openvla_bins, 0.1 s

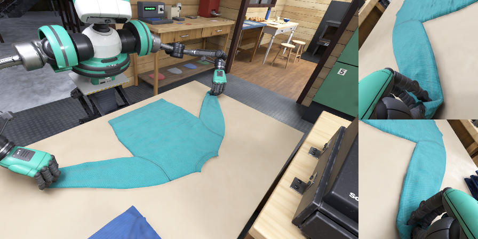R -404 177 557, -9 79 61, 99 1 13, 0, tips 14 47 121, 26 54 125, 5 57 126, -12 50 122, -28 52 110. L 206 -159 1089, -10 80 59, 5 -59 81, 0, tips 18 -49 121, 31 -55 126, 4 -54 125, -12 -50 122, -27 -51 109. Base. Camera 1331, 9 -79 -61

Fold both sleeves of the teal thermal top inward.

129 125 127 129 127 125 0 128 128 128 128 128 128 128 128 128 128 128 128 128 128 128 128 128 128 128 128 128 0 128 128 128 128 128 128 128 128 128 128 128 128 128 128 128 128 128 128
